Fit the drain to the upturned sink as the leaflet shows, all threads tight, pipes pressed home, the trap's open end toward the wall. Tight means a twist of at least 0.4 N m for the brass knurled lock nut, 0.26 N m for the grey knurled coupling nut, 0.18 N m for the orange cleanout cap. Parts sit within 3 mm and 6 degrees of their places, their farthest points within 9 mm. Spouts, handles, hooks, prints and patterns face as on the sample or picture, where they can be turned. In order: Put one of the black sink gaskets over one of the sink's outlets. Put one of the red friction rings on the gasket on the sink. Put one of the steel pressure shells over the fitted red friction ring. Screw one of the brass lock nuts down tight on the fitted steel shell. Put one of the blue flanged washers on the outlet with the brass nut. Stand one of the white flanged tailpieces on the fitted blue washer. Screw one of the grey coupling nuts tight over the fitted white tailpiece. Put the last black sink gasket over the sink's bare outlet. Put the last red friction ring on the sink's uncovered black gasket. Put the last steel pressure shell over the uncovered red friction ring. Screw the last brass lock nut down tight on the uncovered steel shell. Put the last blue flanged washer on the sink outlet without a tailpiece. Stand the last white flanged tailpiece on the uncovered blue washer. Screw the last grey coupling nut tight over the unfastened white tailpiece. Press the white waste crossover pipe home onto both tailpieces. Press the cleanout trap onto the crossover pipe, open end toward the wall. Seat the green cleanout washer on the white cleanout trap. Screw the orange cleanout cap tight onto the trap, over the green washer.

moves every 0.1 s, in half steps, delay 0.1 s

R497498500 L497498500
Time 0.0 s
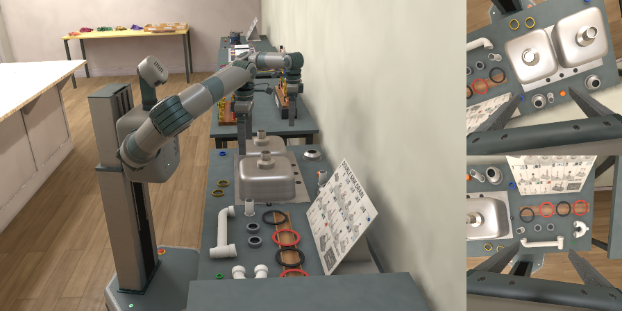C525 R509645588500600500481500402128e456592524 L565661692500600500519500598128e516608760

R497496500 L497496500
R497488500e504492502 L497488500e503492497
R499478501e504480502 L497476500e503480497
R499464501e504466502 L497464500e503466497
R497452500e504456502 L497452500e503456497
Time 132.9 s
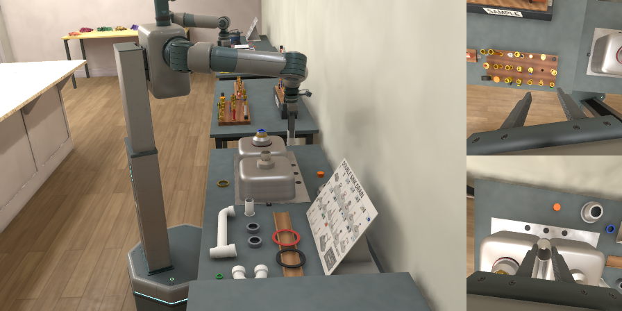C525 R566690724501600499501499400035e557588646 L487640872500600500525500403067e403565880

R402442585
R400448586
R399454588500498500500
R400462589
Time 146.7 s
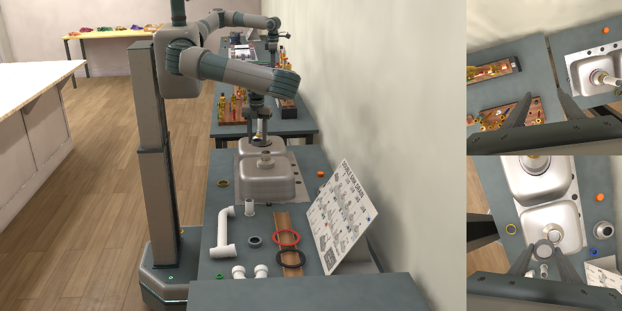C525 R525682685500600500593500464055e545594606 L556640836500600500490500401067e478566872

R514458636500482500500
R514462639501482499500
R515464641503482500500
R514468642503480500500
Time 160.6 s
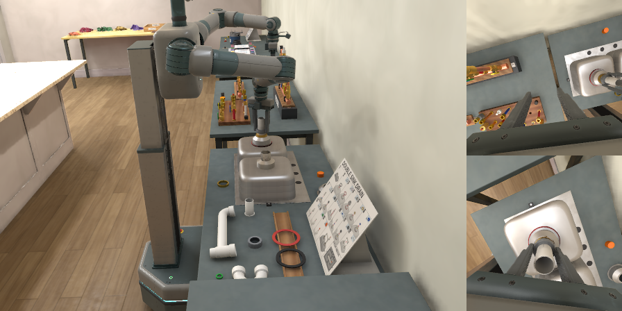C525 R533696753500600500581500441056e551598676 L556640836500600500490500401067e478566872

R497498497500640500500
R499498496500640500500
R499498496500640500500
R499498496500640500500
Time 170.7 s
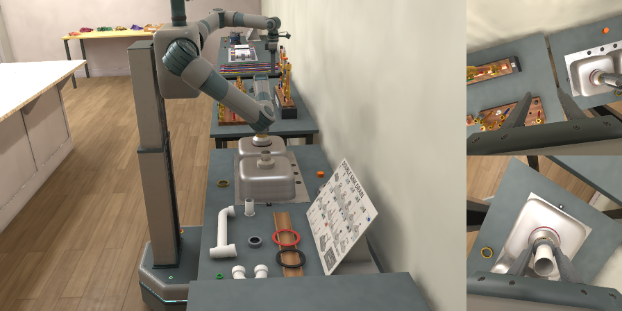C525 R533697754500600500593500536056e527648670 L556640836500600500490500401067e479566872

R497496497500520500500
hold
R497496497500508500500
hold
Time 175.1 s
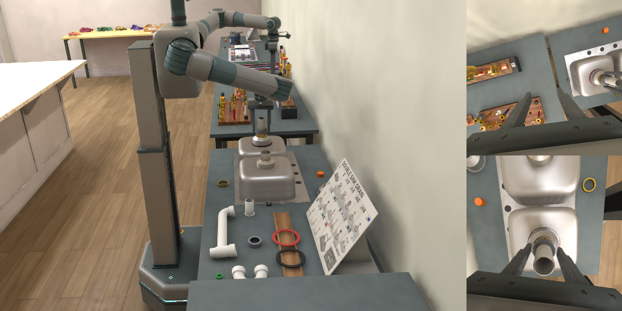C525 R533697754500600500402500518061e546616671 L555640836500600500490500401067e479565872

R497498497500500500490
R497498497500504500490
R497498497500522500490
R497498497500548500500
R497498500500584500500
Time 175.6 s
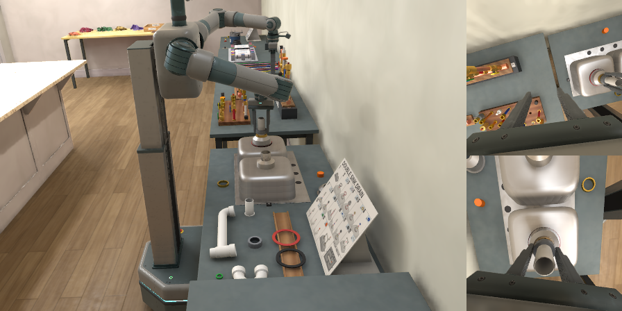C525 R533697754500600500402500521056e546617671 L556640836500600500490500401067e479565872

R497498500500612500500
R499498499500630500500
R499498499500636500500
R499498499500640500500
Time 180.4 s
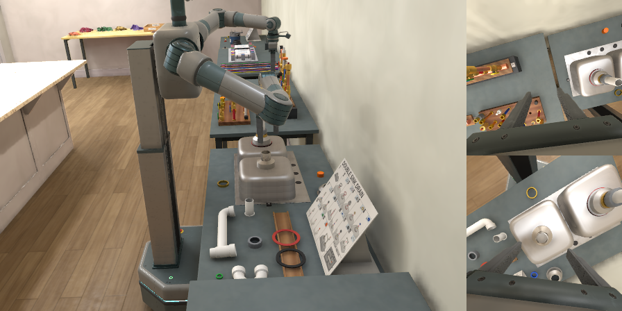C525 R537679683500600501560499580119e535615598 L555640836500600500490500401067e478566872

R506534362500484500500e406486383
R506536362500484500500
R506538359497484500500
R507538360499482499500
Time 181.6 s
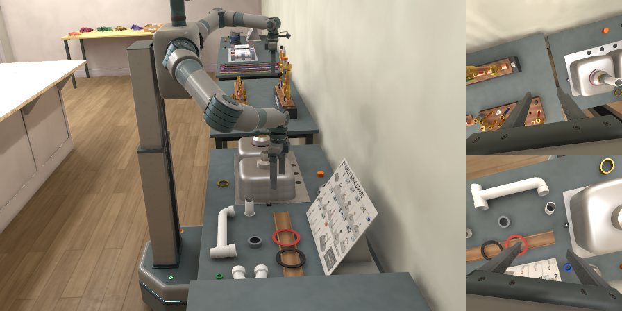C525 R541699615500600501534500594119e490601554 L555640836500600500490500401067e478566872

R506546364500482500500
R507548366499482499500
R506550367499482499500
R507552369499482499500
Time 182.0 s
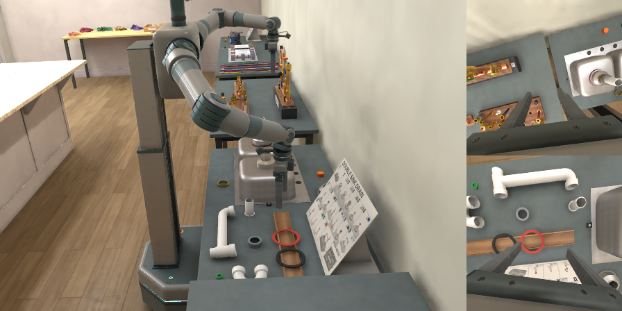C525 R542707593499600501524499597119e481599550 L555640836500600500490500401067e478566872

R507554369499482499500
R505558370499480499500
R505562373499480499500e508514506
R505568384499478499500
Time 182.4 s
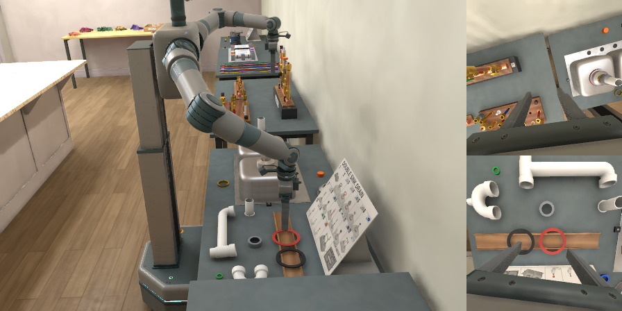C525 R544716571499600501513499599119e478599549 L555640836500600500490500401067e478566872

R504572398499480499500
R503568429499484499500
R500558462
R499536484
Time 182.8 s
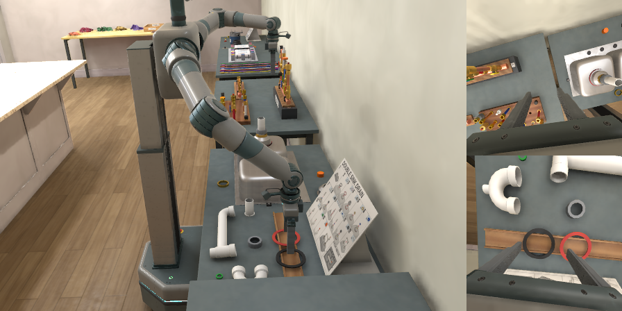C525 R545728554499600501502499600119e481604551 L556640836500600500490500401067e479566872

hold
R499504499
hold
hold
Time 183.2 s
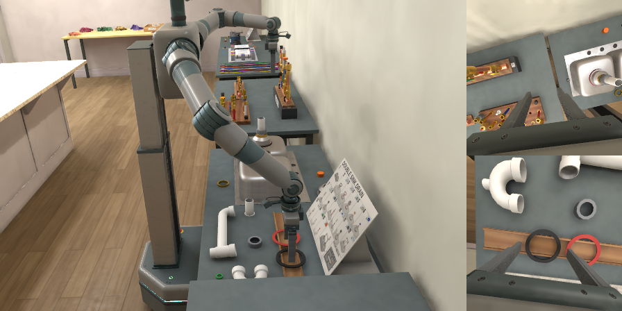C525 R545733551500600500500500600119e482607553 L555640836500600500490500401067e478566872

hold
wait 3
R498498504
hold
hold
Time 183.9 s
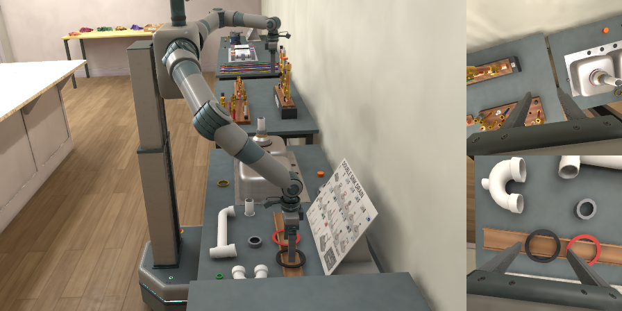C525 R545733552500600500500500600119e483607553 L555640836500600500490500401067e479566872

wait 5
R500506497
R503516494
R505534493
R507546493
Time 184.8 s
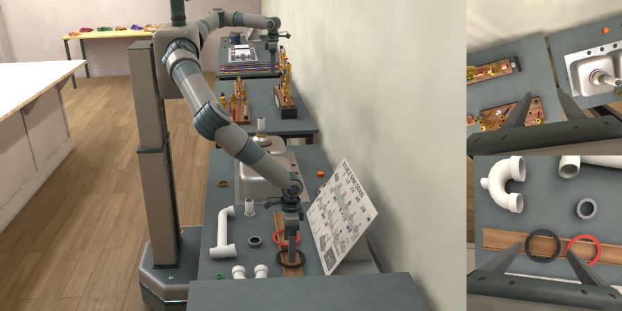C525 R545734552500600500501500600119e483608553 L555640836500600500490500401067e479565872

R504544496
R503534497
R499520499
hold
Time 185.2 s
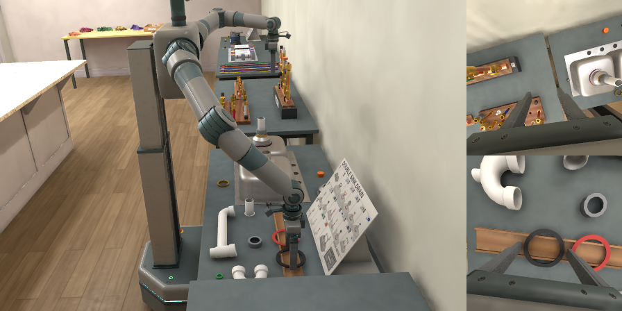C525 R546741551500600501500499600119e486613556 L556640836500600500490500401067e479565872

hold
hold
R499498501500500500491
hold
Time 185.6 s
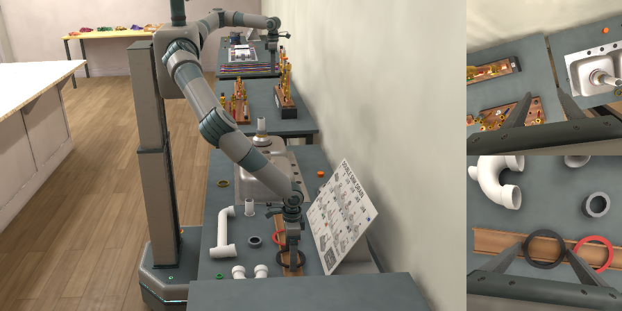C525 R546742551500600500501500600119e487614557 L555640836500600500490500401067e478566872

hold
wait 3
R499498499500500500496
hold
hold
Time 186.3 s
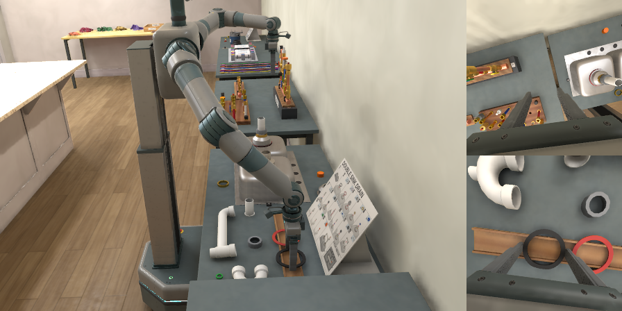C525 R546742551500600500500500600108e487614557 L555640836500600500490500401067e478566872

R499498501500500500497
hold
hold
hold
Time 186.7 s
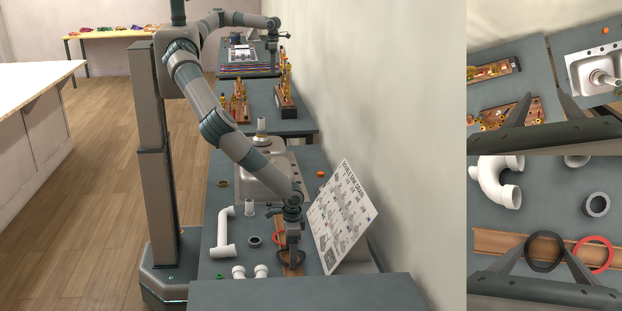C525 R546742551500600500501500600103e487614557 L555640836500600500490500401067e478566872

hold
R499484501
R499466501500500500503
R498442513500494500500
R496424531500488500497
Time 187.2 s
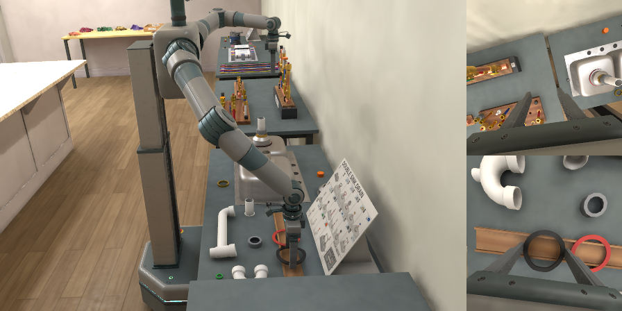C525 R546739551499600500500500600106e486613556 L556640836500600500490500401067e478566872

R492416562500478500500
R491414587500472500500
R488420609500466500500
R489426618500466500500
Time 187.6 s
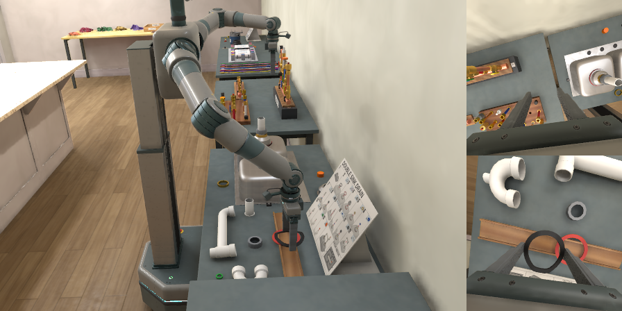C525 R545726561500600500488500599103e482604552 L555640836500600500490500401067e478565872

R488432623501466499500e503474494
R486438624503468500503
R486440627501468501500
R488444628501470501497
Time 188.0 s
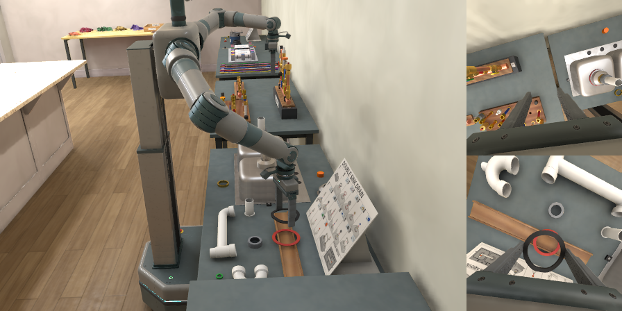C525 R544715581500600500469500595106e480599550 L555640836500600500490500401067e479566872

R486446630501470501500
R488448628501470501500
R486448630501470501500
R487450631500470500500
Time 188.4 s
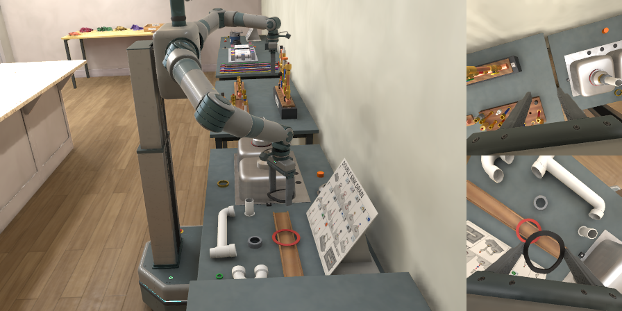C525 R542706603500600500453500588103e485600551 L556640836500600500490500401067e479566872

R487452631500470500500e565518532
R486454632500470500503e575518540
R486456632501470501500e583520549
R486458632501468501500e587522556
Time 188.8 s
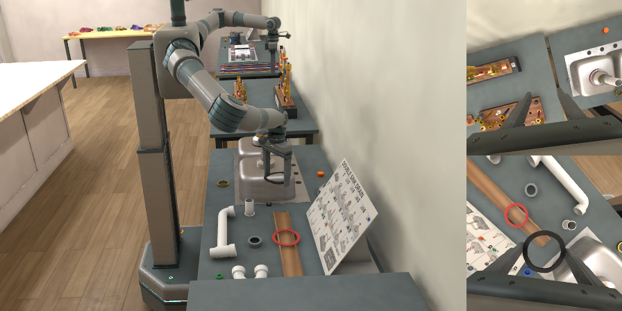C525 R540698627500600500437500578106e498603558 L556640836500600500490500401067e479566872

R486460632501468501497e592524565
R487462634500468500500e596524572
R486466635500468500500e600526585
R486468635500466500500e601524595
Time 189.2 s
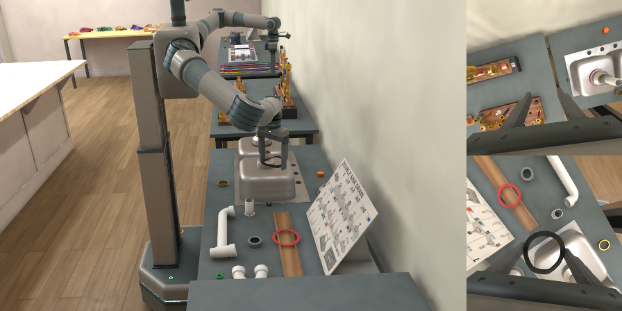C525 R538692647500600500425500566103e509606566 L555640836500600500490500401067e479566872

R484472637501464501500
R486478635501464501500
R486488630500462500500
R486502621501462499503
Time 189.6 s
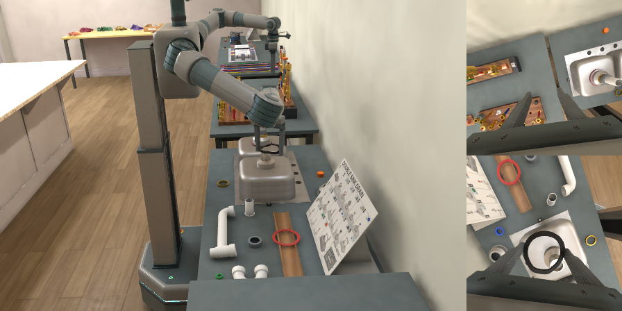C525 R536688669499600500413500550103e526611583 L556640836500600500490500401067e478566872

R489524592501468499500
R492546556503480500497
R495562527501490501500e503532530
R497568508
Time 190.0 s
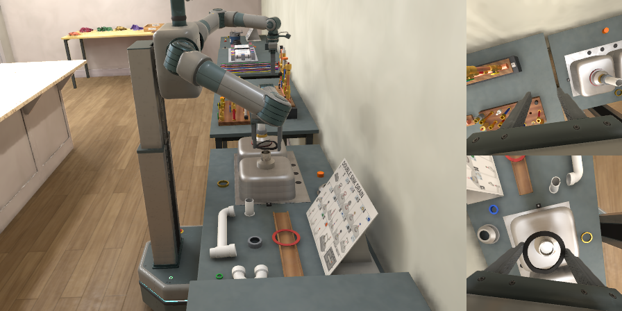C525 R535692684500600500406500535103e535616599 L556640836500600500490500401067e478566872

R499562501501498499500
R499552499
R499532499
hold
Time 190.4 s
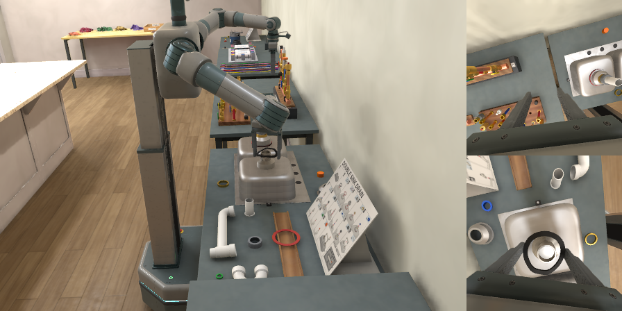C525 R535703685499600500406500534103e533621601 L556640836500600500490500401067e478565872

R499504499500500500503
hold
R499500499500500500497
hold
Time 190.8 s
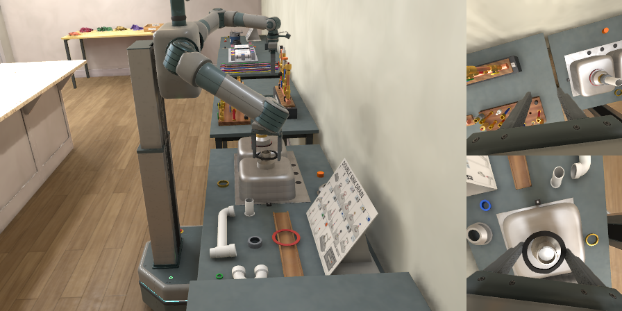C525 R535704685499600500406499533106e533622601 L555640836500600500490500401067e478565872

hold
hold
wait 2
R497498497500500500503
hold
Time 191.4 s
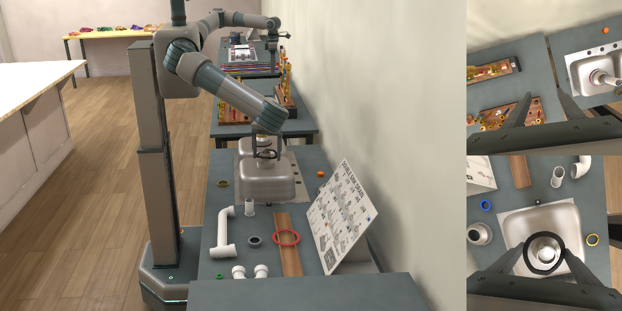C525 R535704685500600500406500533103e533622601 L555640836500600500490500401067e478565872

R497498494
R497498494500500500497
hold
hold
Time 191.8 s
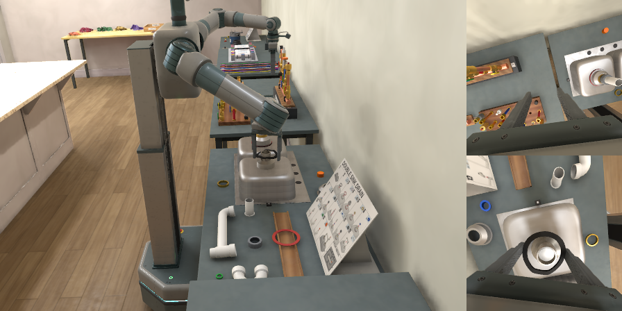C525 R535704684499600500406500533103e533622601 L556640836500600500490500401067e478565872

hold
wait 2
R499498499501500499503
hold
hold
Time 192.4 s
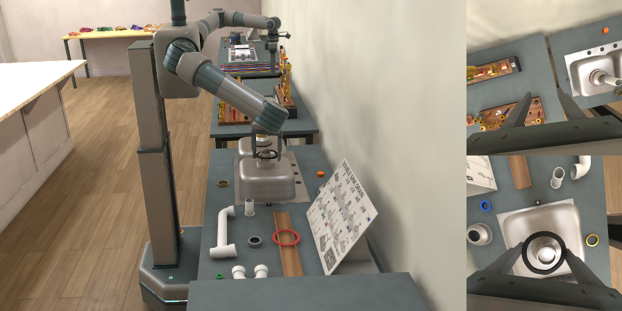C525 R535704684500600500406500533106e533622601 L556640836500600500490500401067e478565872

R499500499500500500497
hold
hold
hold
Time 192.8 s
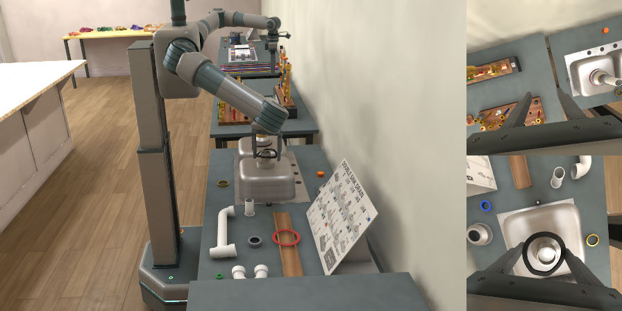C525 R535704684500600500406500533103e532622600 L555640836500600500490500401067e478565872

hold
hold
R493498504
R490498509
R490498509
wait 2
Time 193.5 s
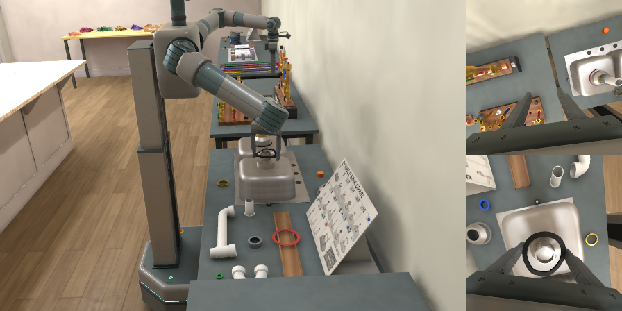C525 R534704686500600500406500533103e533623602 L555640836500600500490500401067e478565872

hold
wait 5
R499504499
R499512499
R497518497
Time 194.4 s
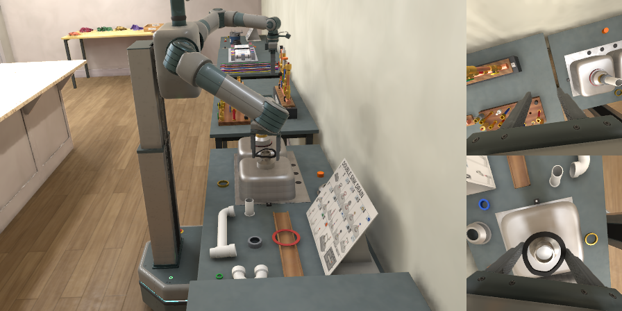C525 R534704686500600500406500533103e533623602 L555640836500600500490500401067e478565872

R497522497500500500504
R499526499
R497530500
R497530500
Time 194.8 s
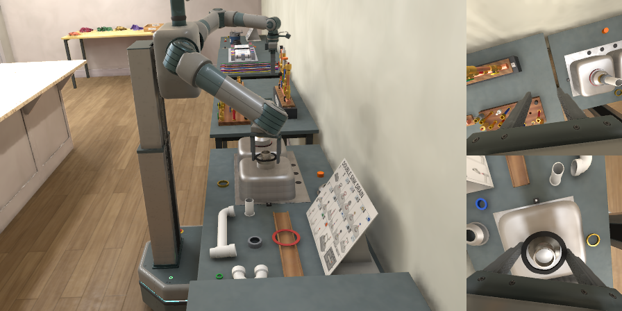C525 R534708686499600500406500533107e532625602 L555640836500600500490500401067e478565872

R497528497
R499520499
R499510499501500499511
hold
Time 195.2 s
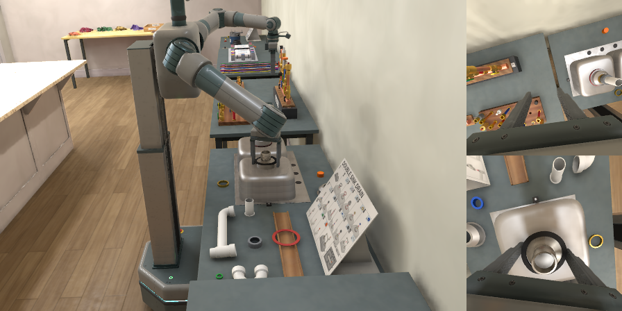C525 R534713686499600500406500533107e531627603 L555640836500600500490500401067e478565872

hold
R497500497500500500500
hold
hold
R499498499
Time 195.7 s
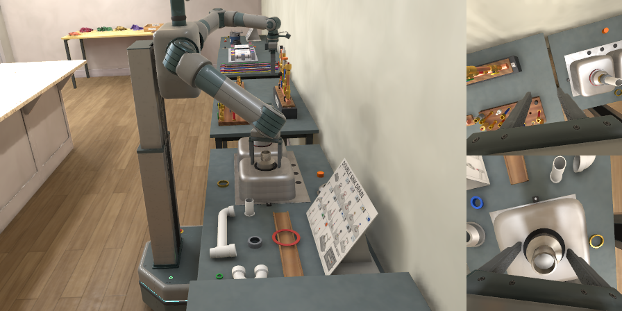C525 R533713686500600500406500533118e530628603 L555640836500600500490500401067e478565872

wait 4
R499498501
hold
hold
hold
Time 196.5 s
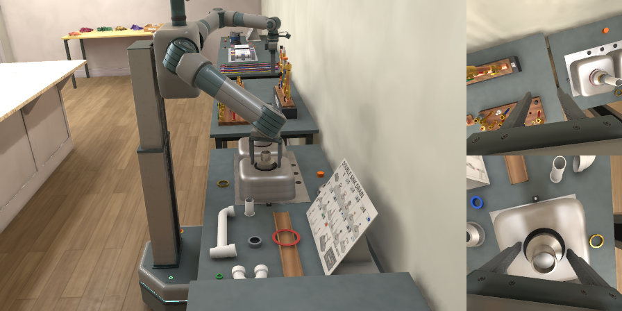C525 R534713686500600500406500533118e531628603 L555640836500600500490500401067e478565872

hold
R499484499
R499462499
R499428499e520462495
R499402496500498500508e526446493
